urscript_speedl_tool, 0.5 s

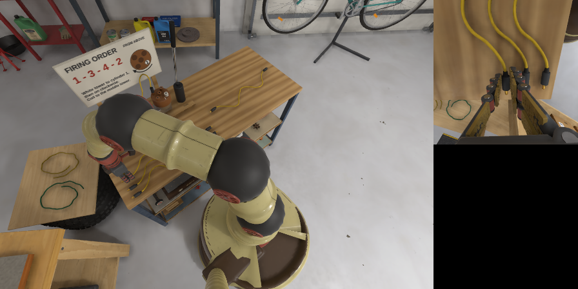R -421 915 321, -3 100 -2, 64 0 -77, 15. Base. Camera 959, 0 88 48, 100 -1 0

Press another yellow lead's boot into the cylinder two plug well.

speedl(in_tool([-0.002, -0.001, -0.012, 0.00, 0.00, 0.00]), a=5)
rq_move(254)
set_base([0.000, 0.000, 0.000])
